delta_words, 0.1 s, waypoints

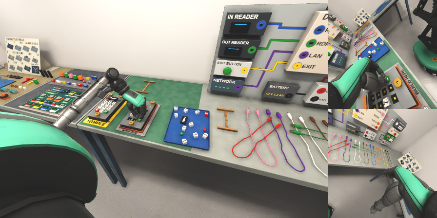R 478 143 -78, -1 100 0, 79 1 61, 96, tips 15 -12 123, 21 106 124, 4 106 125, -13 107 122, -28 104 102. L -134 444 479, 1 100 0, -95 1 30, 0, tips 16 -40 122, 17 -55 123, 6 -43 71, -10 -41 63, -21 -40 57. Base. Camera 506, -2 64 77, 100 3 0

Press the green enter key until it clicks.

R right 1 tipaway 0 L right 0 tipaway 0t499504502i499495503m500499504r500500503l500500502 B500500500
